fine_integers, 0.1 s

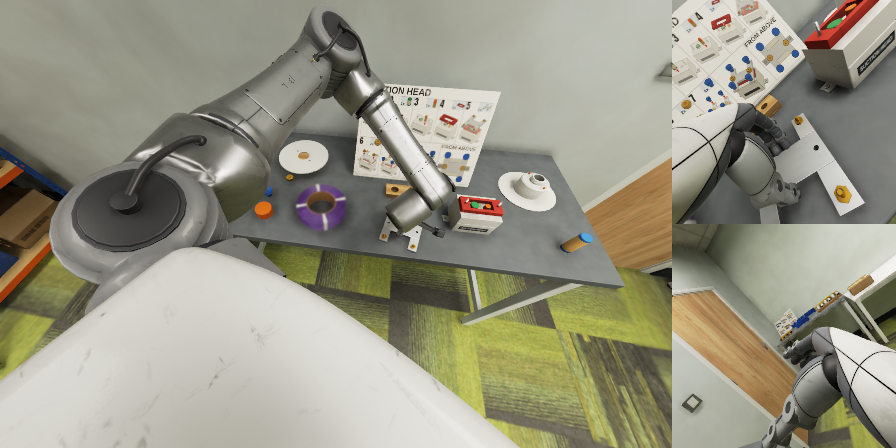R 378 -479 326, 94 30 -17, 31 -95 6, 104, tips 9 -10 133, 25 112 135, 7 113 135, -11 113 131. L 546 114 16, 1 0 -100, -97 -26 -1, 47, tips 13 -16 134, 25 -79 135, 7 -79 135, -11 -45 62. Base. Head 38 57. Camera 109 41 614, 43 34 -83, 62 -79 0
37757,-47879,32593,-22536,-4253,-19124,10370,876,-995,13308,2491,11225,13492,654,11269,13534,-1140,11308,13134,54579,11410,1586,-24858,19056,-110,4691,1296,-1635,13404,2518,-7945,13533,659,-7948,13503,-1079,-4466,6195,0,0,0,6641,9869

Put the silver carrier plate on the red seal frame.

37803,-47869,32583,-22538,-4266,-19133,10370,877,-993,13309,2491,11221,13493,655,11266,13535,-1140,11305,13136,54723,11466,1902,-24812,18995,-180,3206,1396,-3836,13004,2515,-7161,13396,614,-6959,13204,-1077,-4515,6082,2,15,4,6623,9869
